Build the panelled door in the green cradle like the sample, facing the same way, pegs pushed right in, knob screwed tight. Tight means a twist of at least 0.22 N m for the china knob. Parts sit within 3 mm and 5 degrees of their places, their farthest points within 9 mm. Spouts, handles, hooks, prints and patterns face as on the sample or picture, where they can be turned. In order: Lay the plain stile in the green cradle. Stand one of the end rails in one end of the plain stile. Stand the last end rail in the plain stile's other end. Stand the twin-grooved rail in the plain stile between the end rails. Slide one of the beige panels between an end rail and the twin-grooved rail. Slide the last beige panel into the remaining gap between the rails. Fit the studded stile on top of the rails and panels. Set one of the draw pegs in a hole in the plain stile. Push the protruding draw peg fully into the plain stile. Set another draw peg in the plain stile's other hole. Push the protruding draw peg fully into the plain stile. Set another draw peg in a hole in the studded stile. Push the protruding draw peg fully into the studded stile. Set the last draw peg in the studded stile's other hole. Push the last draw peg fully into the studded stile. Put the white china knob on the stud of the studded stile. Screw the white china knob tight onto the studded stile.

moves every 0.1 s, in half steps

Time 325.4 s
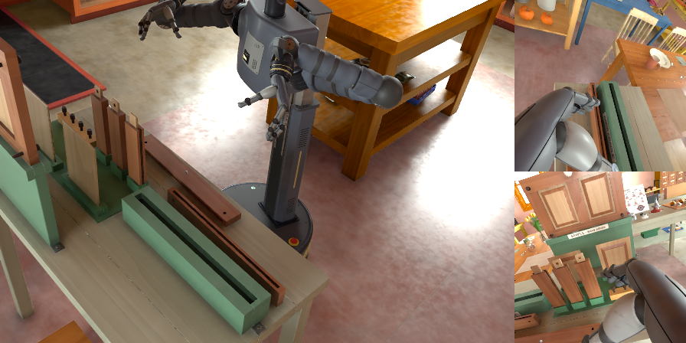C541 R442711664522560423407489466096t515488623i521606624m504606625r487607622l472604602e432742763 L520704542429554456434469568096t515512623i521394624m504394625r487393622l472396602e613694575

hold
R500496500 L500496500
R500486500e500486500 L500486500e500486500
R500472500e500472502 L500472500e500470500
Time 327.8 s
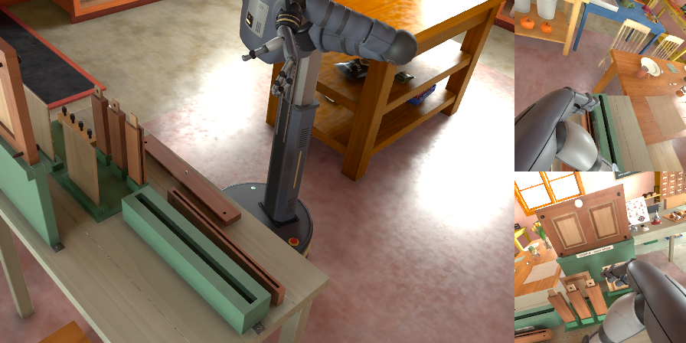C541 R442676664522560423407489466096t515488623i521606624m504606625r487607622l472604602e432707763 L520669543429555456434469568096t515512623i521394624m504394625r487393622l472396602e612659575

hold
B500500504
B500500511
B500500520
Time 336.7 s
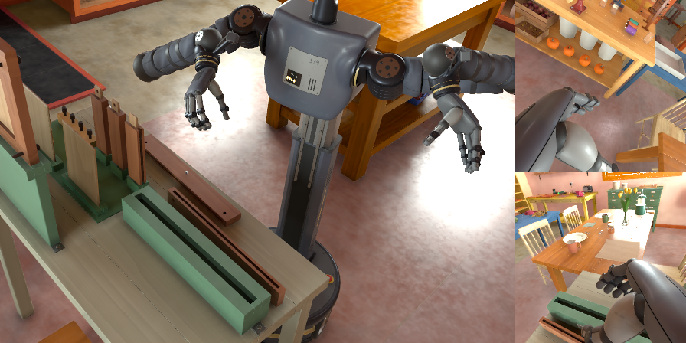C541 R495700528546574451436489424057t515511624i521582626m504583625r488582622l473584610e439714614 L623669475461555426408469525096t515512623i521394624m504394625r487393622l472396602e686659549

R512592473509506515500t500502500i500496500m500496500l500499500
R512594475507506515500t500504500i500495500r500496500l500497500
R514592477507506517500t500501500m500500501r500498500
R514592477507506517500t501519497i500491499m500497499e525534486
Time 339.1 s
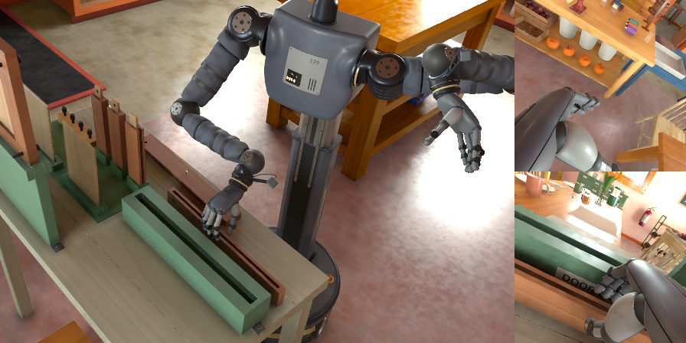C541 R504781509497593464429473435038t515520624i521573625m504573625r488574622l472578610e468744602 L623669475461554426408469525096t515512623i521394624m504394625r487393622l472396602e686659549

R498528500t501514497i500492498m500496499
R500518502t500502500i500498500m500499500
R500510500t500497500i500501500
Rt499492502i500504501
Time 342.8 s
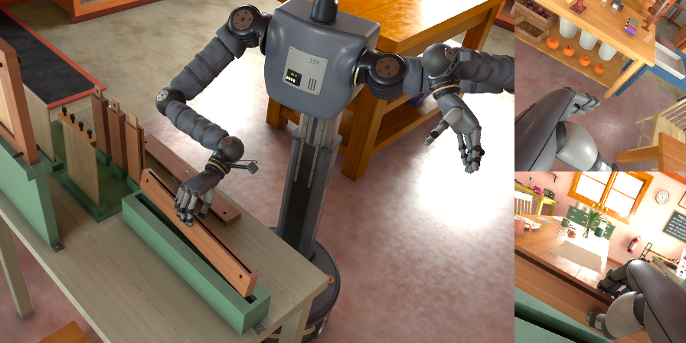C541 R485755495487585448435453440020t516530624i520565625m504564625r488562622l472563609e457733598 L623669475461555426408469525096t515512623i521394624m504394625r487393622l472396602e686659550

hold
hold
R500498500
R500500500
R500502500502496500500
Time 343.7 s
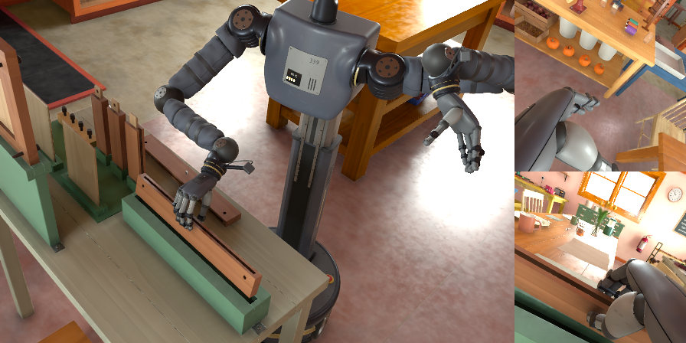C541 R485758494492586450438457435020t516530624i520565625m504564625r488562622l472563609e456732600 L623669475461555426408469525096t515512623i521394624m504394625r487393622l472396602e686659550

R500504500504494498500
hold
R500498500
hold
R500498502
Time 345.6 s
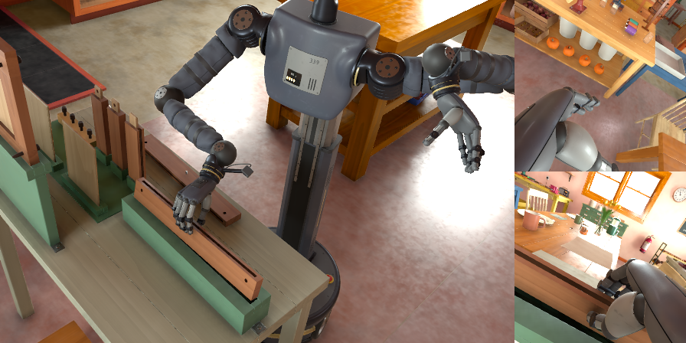C541 R485762494493587451440457433020t516530624i520565625m504564625r488562622l472563609e456733601 L623669475461555426408469525096t515512623i521394624m504394625r487393622l472396602e686659550

R495502508
R496502506t498524491i501488497m500495499r500497499l499500500
R500506502502500502500
R502508502504500504500
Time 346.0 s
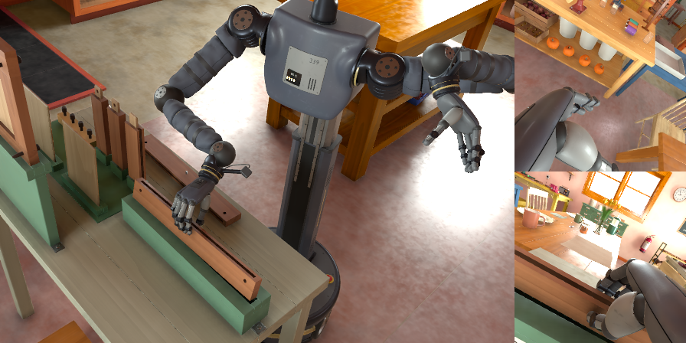C541 R484763495493587452440458432020t515530624i521565625m504564625r488562622l472563609e455733602 L623669475461554426408469525096t515512623i521394624m504394625r487393622l472396602e686659550

R504508502e501498492
R506504504502500502500e499496492
R506500506502500500500i500489497m500495498l501499500
R504498504504500498500
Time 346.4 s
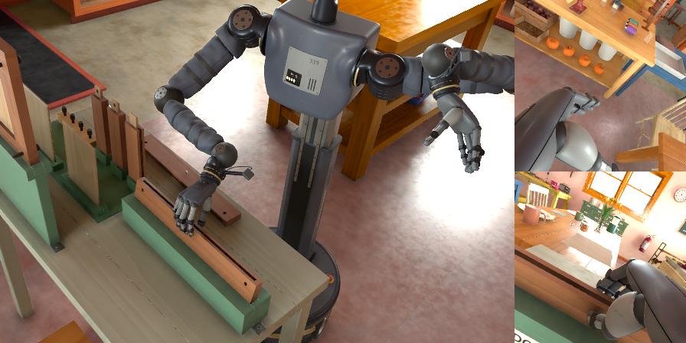C541 R485765496492588454440459431020t515530624i522565625m504564625r488563622l472563609e456733601 L623669475461555426408469525096t515512623i521394624m504394625r487393622l472396602e686659549

R502500502504500496500
R500500500504500496500
R498500498506500494500
R498498498508500493500
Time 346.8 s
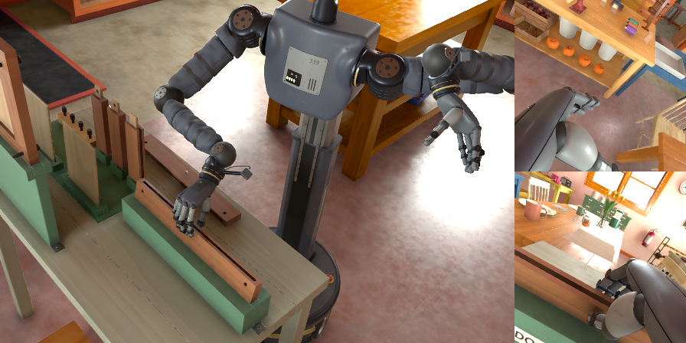C541 R485765496495590456439463430020t515530624i522565625m504564625r488563622l472563609e455733601 L623669475461555426408469525096t515512623i521394624m504394625r487393622l472396602e686659549

R498498498508498493500
R496500496508498493500
R496500496507500491500
R496498496508500493500
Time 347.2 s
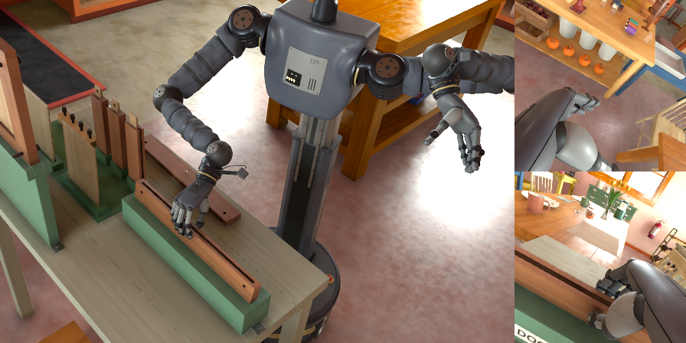C541 R484766495501592462437471428020t515530624i522565625m504564625r488563622l472563609e455731599 L623669475461555426408469525096t515512623i521394624m504394625r487393622l472396602e686659549

R496500496508500493500
R496502496506500494500
R496504496504500496500
R496506498504500498500
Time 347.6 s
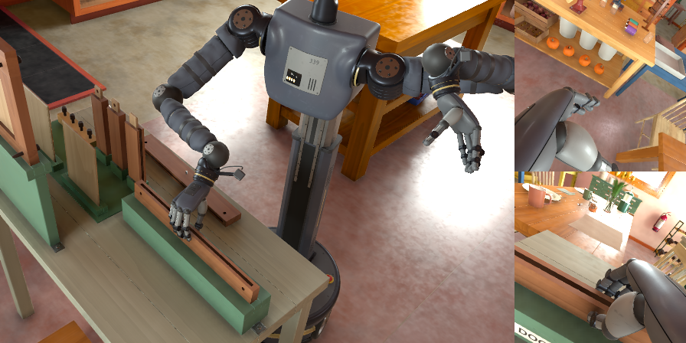C541 R484767494504594466436476427020t515530624i522565625m504564625r488563622l472563609e455731598 L623669475461554426408469525096t515512623i521394624m504394625r487393622l472396602e686659549

R498508498502500498500
R498508498
R498510500
R498510500
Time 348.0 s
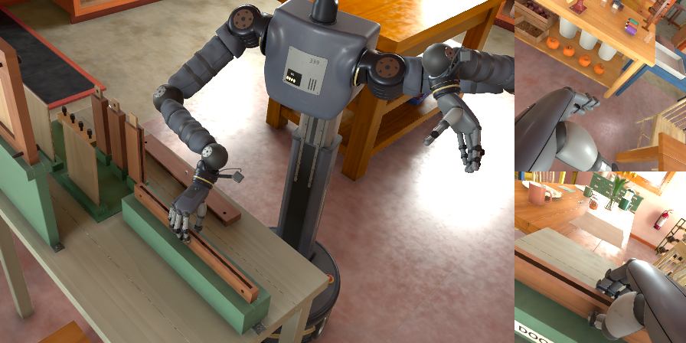C541 R483769494505594467435478427020t515530624i522565625m504564625r488563622l472563609e455731598 L623669475461554426408469525096t515512623i521394624m504394625r487393622l472396602e686659549

R498508500
hold
Rt500524491i499488496
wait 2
R500502500t499513496i500493498m500497499r500498499
Rt500501500i500499500m500499500r500499500
Rt500499500i500501500m500501500r500501500l500502500
Rt500498500i500503500m500503500r500503500l500503500
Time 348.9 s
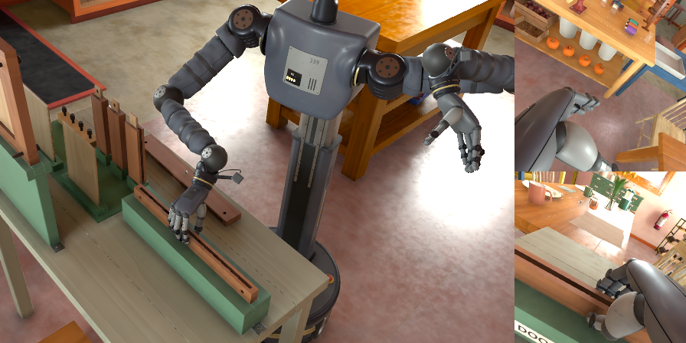C541 R483770494505594466436477427023t515528625i522567626m504565626r487563622l472563609e455732599 L623669475461554426408469525096t515512623i521394624m504394625r487393622l472396602e686659549

Rt500497500i500504500m500504500r500504500l500504500
Rt500493500i500507500m500507500r500509500l500510500
Rt500485500i500514500m500514500r500515500l500515500
Rt500479500i500520500m500518500r500522500l500519500
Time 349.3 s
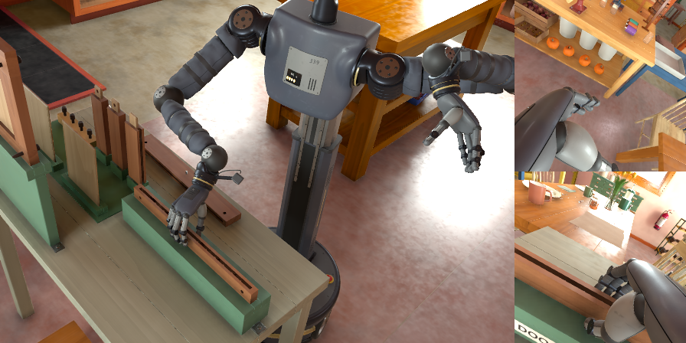C541 R483770494505594466436477427046t515517625i522579626m504577626r487577622l472578609e455732599 L623669475461554426408469525096t515512623i521394624m504394625r487393622l472396602e686659549

Rt500478500i499521500m500520500r500519500l500519498
Ri499512500m500515500r500515499l501512498
Rt500491499
Rt499494499r500504500l500503499
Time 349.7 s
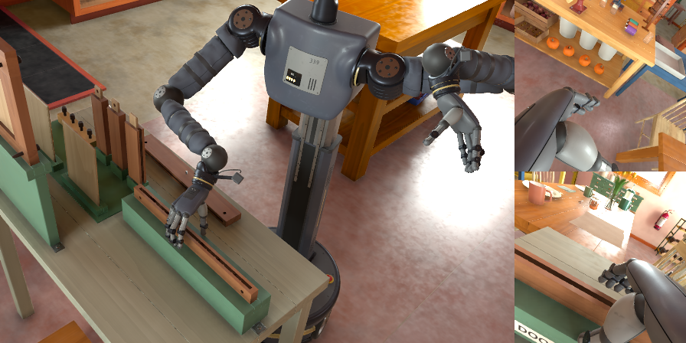C541 R483770494505594466436477427078t516501625i521595626m504594626r487594621l473593608e455732599 L623669475461554426408469525096t515512623i521394624m504394625r487393622l472396602e686659549

Rt499494499l499503499
Rt500499500
hold
R500498500t500502500
R500490500
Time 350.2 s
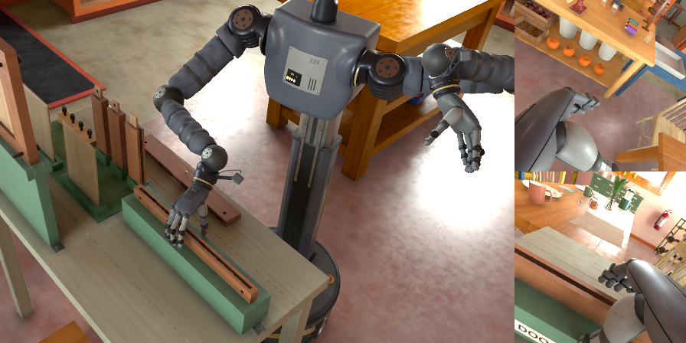C541 R483770494505594466436477427082t515498624i521595626m504595626r487596622l472596606e455732599 L623669475461554426408469525096t515512623i521394624m504394625r487393622l472396602e686659549

R500480500
R500468500e489484493
R500458500
R500454500
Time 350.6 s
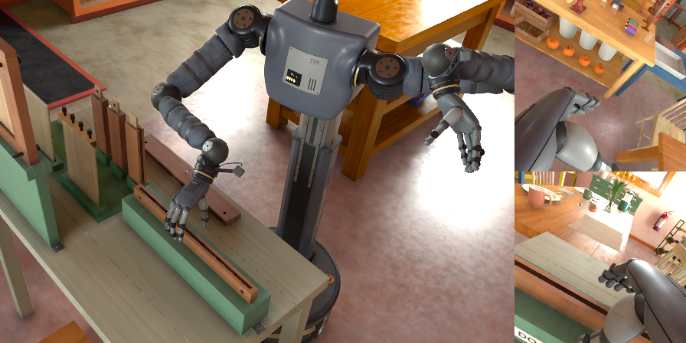C541 R483763494505594466436477427081t515499624i521595626m504595626r487596622l472596606e454729597 L623669475461554426408469525096t515512623i521394624m504394625r487393622l472396602e686659549

R498460500
R498472500
R500486502
hold
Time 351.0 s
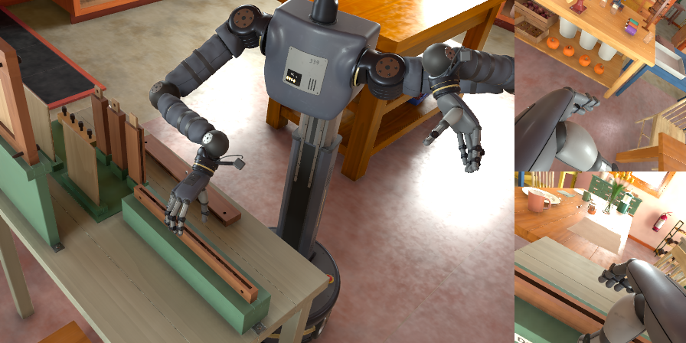C541 R483758494505594466436477427081t515499624i521595626m504595626r487596622l472596606e453727597 L623669475461554426408469525096t515512623i521394624m504394625r487393622l472396602e686659549

R500500500
hold
hold
hold
R500500498
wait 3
Ri500501500
Rt500498501i501503500m501502500r500494500l501499500
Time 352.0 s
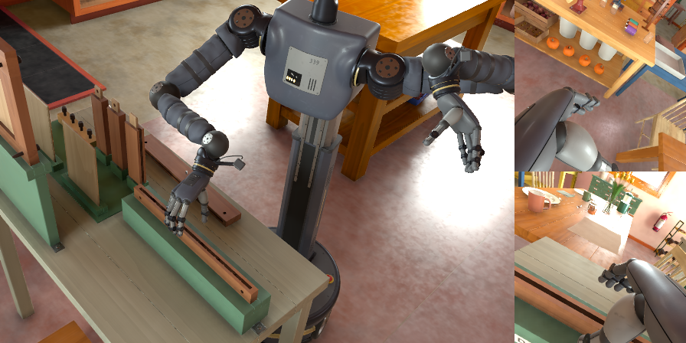C541 R483758494505594466436477427082t515499624i521595626m504595626r487596622l472596606e453727596 L623669475461554426408469525096t515512623i521394624m504394625r487393622l472396602e686659549

Rt500494500i502507500m501505500r500470493l502483504
Rt500491499i502509499m502509500r502450472l506455495
Rt500492498i502507498m502509499r503456453l507445469
Rr503477458l504464452
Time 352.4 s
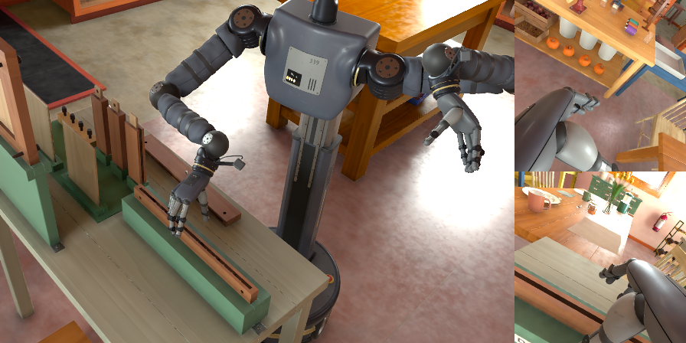C541 R483758494505594466436477427096t515491624i523603625m505602626r488552604l476561607e453727596 L623669475461554426408469525096t515512623i521394624m504394625r487393622l472396602e686659549

Rr501494474l502490462
Rm500501500r500499490l500501485
Rr500500495l500502496
Rr500500498l500501497
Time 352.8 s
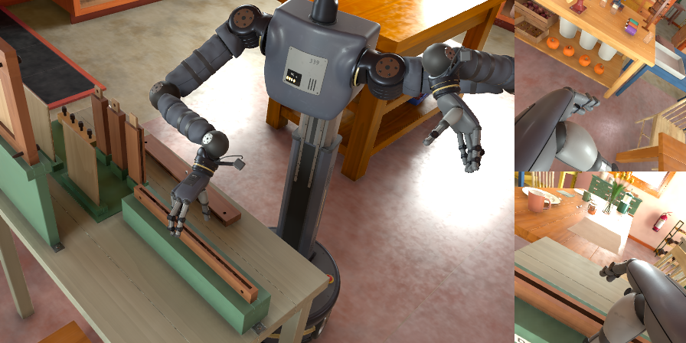C541 R483758494505594466436477427096t515488623i524606624m506606625r490540567l479538562e453727596 L623669475461554426408469525096t515512623i521394624m504394625r487393622l472396602e686659549

Rl501500498
Rl501500499
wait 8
R506502502494498498500t500511502i500490502m500491501
R512506505488496495500m500489501
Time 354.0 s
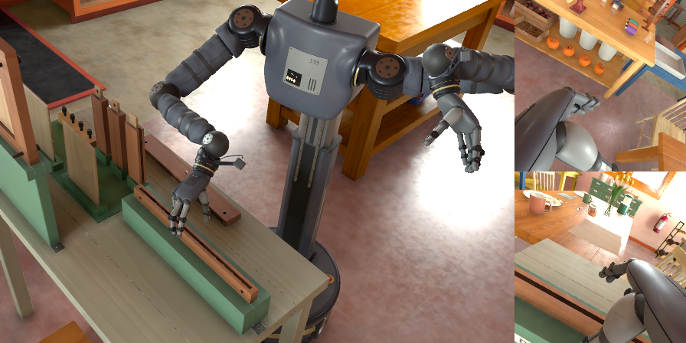C541 R484758494506593464436476427093t515493624i524600625m506601626r490540566l479539560e453728597 L623669475461555426408469525096t515512623i521394624m504394625r487393622l472396602e686659549

R517510511481494493500i500492501m500495500
R519510517475492490500i500497500m500496500
R520512525471492486500t500505501m500499500r500500499l500500499
R518510531469492484500t500500499m500498500r500501500e495522567
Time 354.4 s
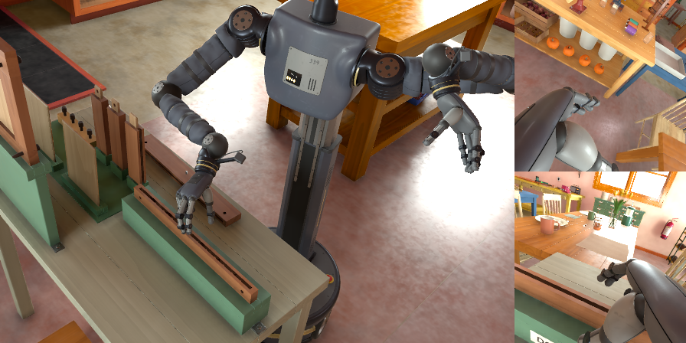C541 R488760496514586450438469428081t515499625i524595626m506596626r490540566l479539560e453733606 L623669475461555426408469525096t515512623i521394624m504394625r487393622l472396602e686659549

R513506539469492484500t500506501i500497501m500497500r500500499e494518575
R508502548471490482500t500498500i500500499m500499500r500500501e498518584
R502498556470492480500e501518594
R495492565470494478500i500502499
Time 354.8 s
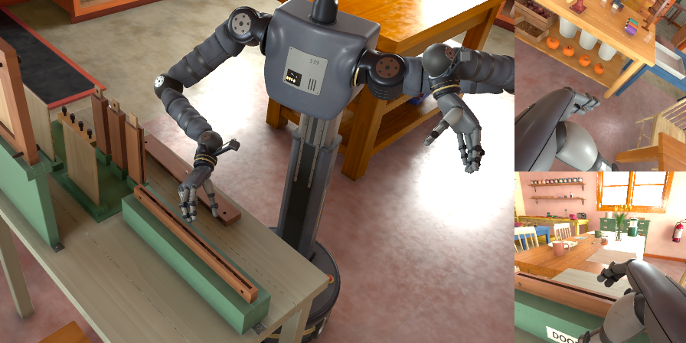C541 R490759505528570434437461432079t515500625i524594625m506595626r490540566l479539559e452736624 L623669475461554426408469525096t515512623i521394624m504394625r487393622l472396602e686659549

R490488575472496478500t500498499i500501500
R484486581472498476500
R479484588474500476500
R473484592478502476500e539494621
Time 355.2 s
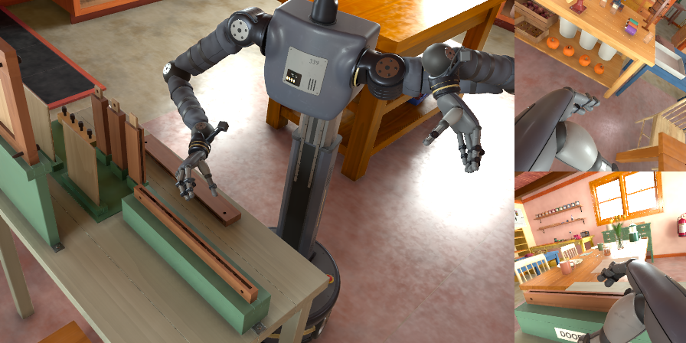C541 R487755524540548422431460440082t515498624i524595625m506595626r490540567l479539559e456738648 L623669475461555426408469525096t515512623i521394624m504394625r487393622l472396602e686659549

R467480593480506475500e553492620
R465480589480508477500e575498615
R471486570487508483500e573502589
R480490548491508489500e563506559
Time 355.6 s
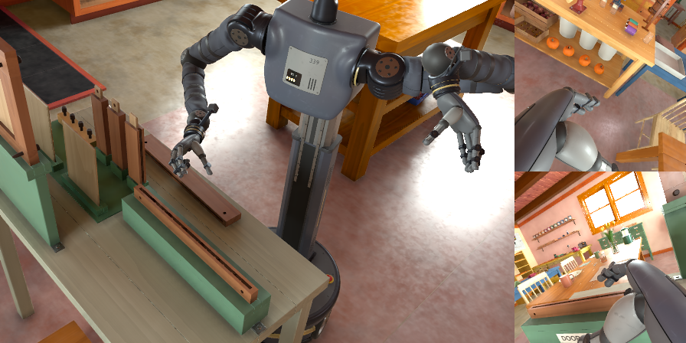C541 R481751541542533416423464447082t515498624i524595625m506595626r490540567l479539559e469736671 L623669475461554426408469525096t515512623i521394624m504394625r487393622l472396602e686659549

R481490536493506490500e559508544
R482490531493506490500e583520538
R482490533493506490500e646546527
R477490546495508490500e690556514
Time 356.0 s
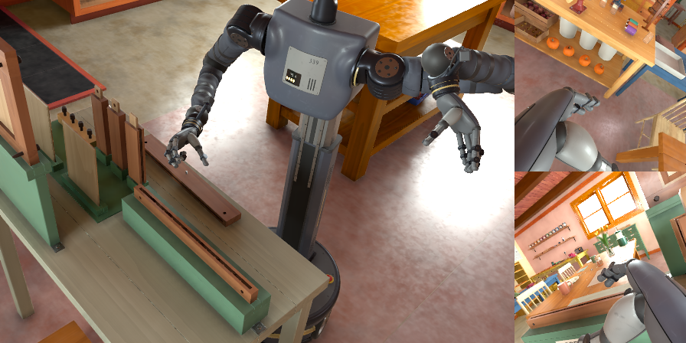C541 R478749547541527413419466452082t515498624i524595625m506595626r490540567l479539559e488741679 L623669475461555426408469525096t515512623i521394624m504394625r487393622l472396602e686659549

R473490560495512488500e667530507
R469488565493514486500e619504509
R459484571491516485500
R450482580491520485500
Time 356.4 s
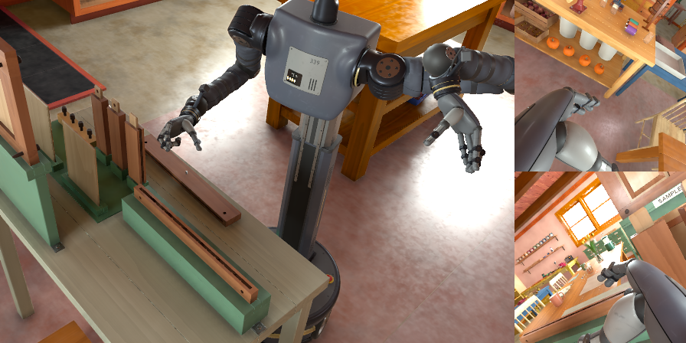C541 R469745563533518407411474463082t515498624i524595625m506595626r490540567l479539559e516743682 L623669475461555426408469525096t515512623i521394624m504394625r487393622l472396602e686659549

R446484586491524485500
R448484584493526485500e571480505
R446486580493528485500
R444488577493530485500
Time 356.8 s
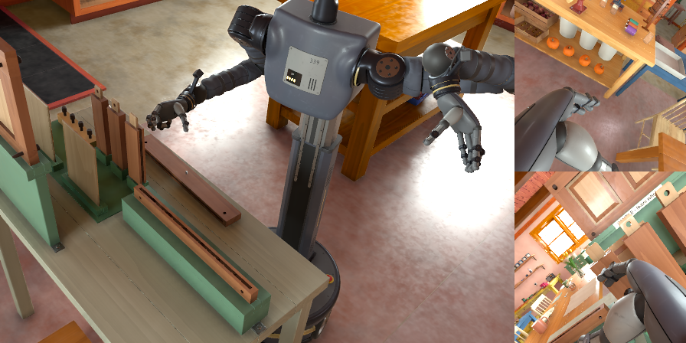C541 R457742581516511402403483483082t515498624i524595625m506595626r490540567l479539559e531739684 L623669475461554426408469525096t515512623i521394624m504394625r487393622l472396602e686659549

R441492571493532486500
R441494567495534488500
R442498561495536490500
R444500552495536492500
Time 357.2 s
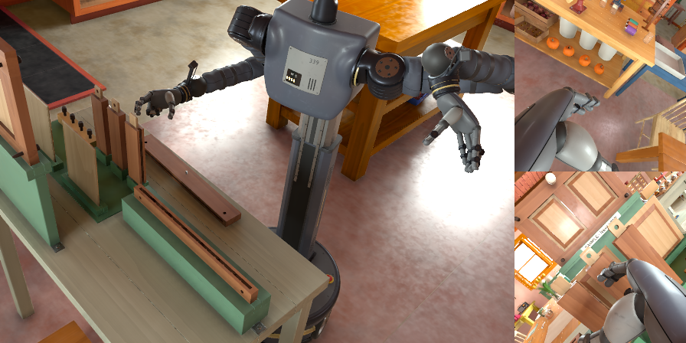C541 R445741593495507400401490504082t515498624i524595625m506595626r490540567l479539559e538736684 L623669475461554426408469525096t515512623i521394624m504394625r487393622l472396602e686659549

R445504544495536492500
R445508540495536492500
R446510534496536494500
R446512528496536496500
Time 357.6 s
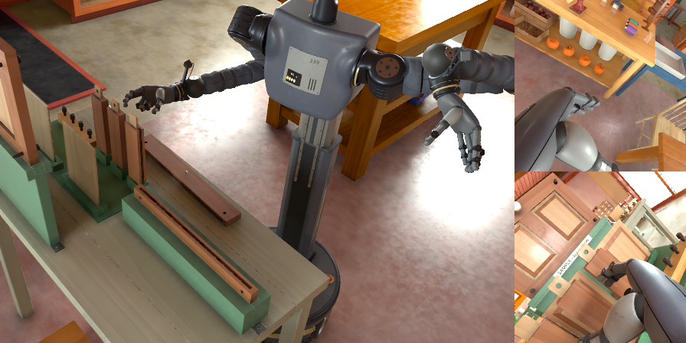C541 R431742603466504406406495533082t515498624i524595625m506595626r490540567l479539559e539739681 L623669475461554426408469525096t515512623i521394624m504394625r487393622l472396602e686659549

R448516522496536496500
R447520516496536496500e491538455
R449524510496536498500e484542449
R450526504496536500500e478540448
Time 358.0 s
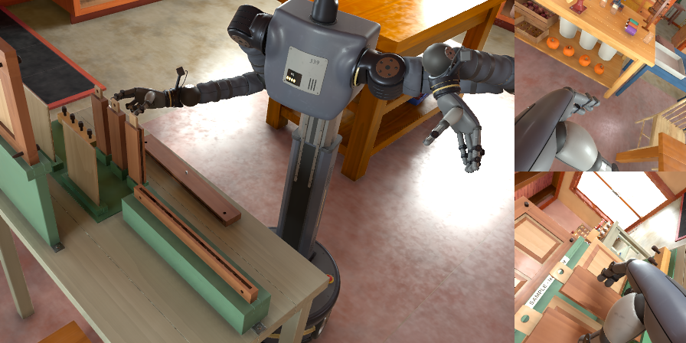C541 R421746606446503416416498554082t515498624i524595625m506595626r490540567l479539559e537747671 L623669475461554426408469525096t515512623i521394624m504394625r487393622l472396602e686659549

R454524500496532500500e474536452
R460522499496528500500e475530456
R472518498496520500500e483522463
R484510497498514500500
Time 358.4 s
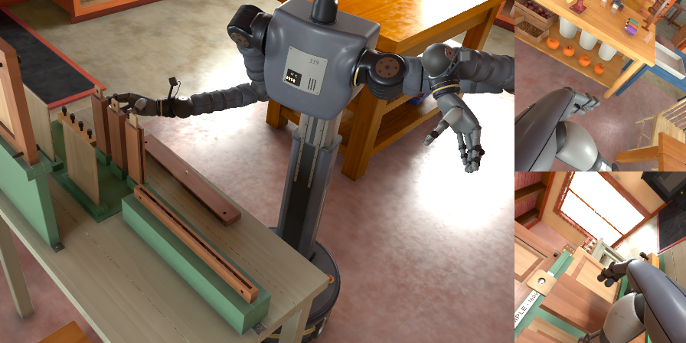C541 R411751607429500429429500571082t515498624i524595625m506595626r490540567l479539559e532753662 L623669475461555426408469525096t515512623i521394624m504394625r487393622l472396602e686659549

R494504498
R498502500
hold
hold
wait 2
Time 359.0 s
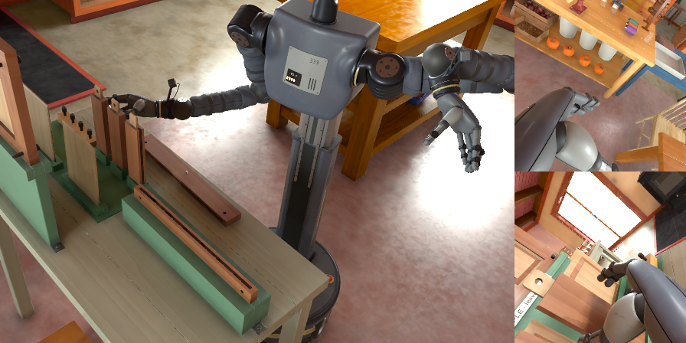C541 R410751607428500431431500572082t515498624i524595625m506595626r490540567l479539559e531754660 L623669475461554426408469525096t515512623i521394624m504394625r487393622l472396602e686659549

R498498496t500505500i500495500m500496499
R493498492
R487500489t500502500i500498500m500500499
R485502485t500508500i500496500m500497500r500500499e478506498
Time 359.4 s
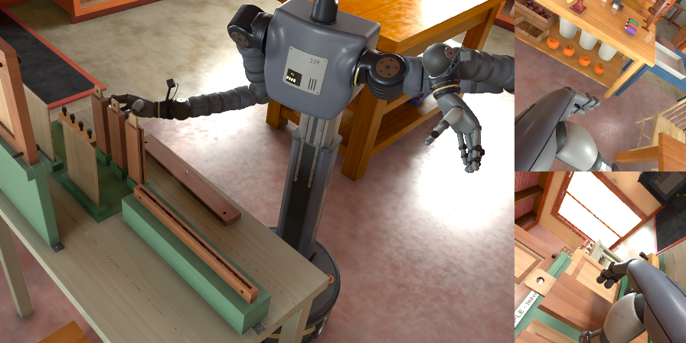C541 R409751605428500430430500572074t515502624i524591625m506592625r490540567l479539559e530755659 L623669475461554426408469525096t515512623i521394624m504394625r487393622l472396602e686659549

R483500483t500501500i500499500m500498500
R483500483
R483500483
R485500483
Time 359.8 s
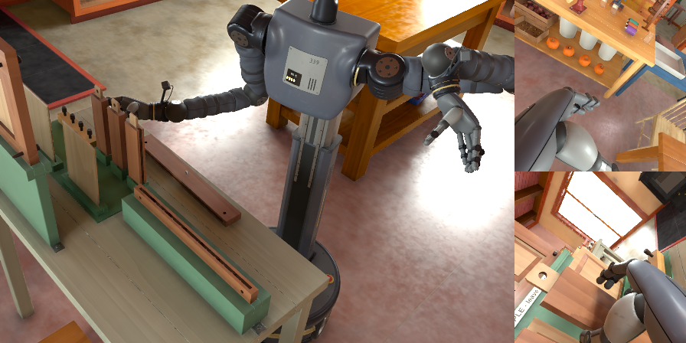C541 R405751602428500430430500572071t515504624i524590625m506590625r490540566l479539559e525756657 L623669475461554426408469525096t515512623i521394624m504394625r487393622l472396602e686659549

R487500487
R489500491
R494500494
hold
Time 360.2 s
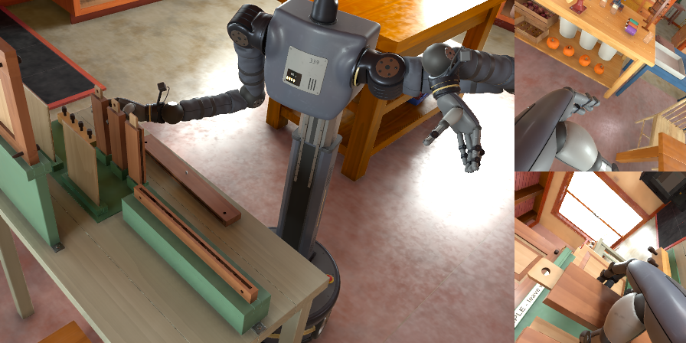C541 R403751600428500430430500572071t515504624i524590625m506590625r490540566l479539559e522757656 L623669475461554426408469525096t515512623i521394624m504394625r487393622l472396602e686659549

hold
Rt500505500i500495500m500496500
Rt500506500i500494500m500495500
Rt500506500i500494500m500495500
Rt500505500i500494500m500495500
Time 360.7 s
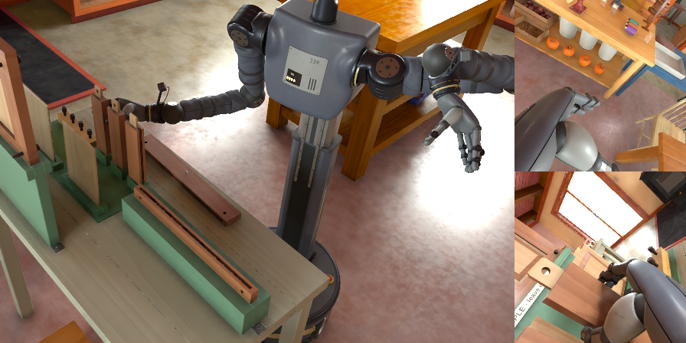C541 R403751600428500430430500572061t515509624i524584625m506586625r490540566l479539559e522757656 L623669475461554426408469525096t515512623i521394624m504394625r487393622l472396602e686659549

Rt500505500i500495500m500495500
Rt500500501i500500501m500495500
Rt500501500i500499500m500500501
Rt501519498i499491499m500493499r500501499l500500499
